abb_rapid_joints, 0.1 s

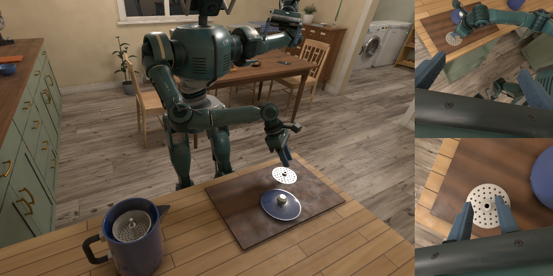R joints 63 3 -74 78 -138 71 37, 540 108 83, 43 29 -86, 56 -83 -1, 34. L joints 90 96 -29 137 -45 80 15, 254 230 445, 49 -56 -67, -70 -71 9, 110. Torso joints 449. Base. Camera 991 -479 637, -73 39 -57, 46 89 3
T_ROB_R: MoveAbsJ [62.7,3.1,-74.2,77.7,-137.8,71.1,37.2], vmax, fine, tool0;
T_ROB_R: g_MoveTo 33.8;
T_ROB_L: MoveAbsJ [90.3,96.3,-28.9,136.7,-44.7,79.7,15.2], vmax, fine, tool0;
T_ROB_L: g_MoveTo 110.0;
Set_torso [448.9];
Set_base [0.0,0.0,0.0];

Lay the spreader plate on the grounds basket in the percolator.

T_ROB_R: MoveAbsJ [61.8,3.0,-74.7,76.9,-138.5,69.7,37.1], vmax, fine, tool0;
T_ROB_L: MoveAbsJ [90.3,96.3,-28.9,136.7,-44.8,79.7,15.2], vmax, fine, tool0;
Set_base [-0.2,-0.2,0.0];
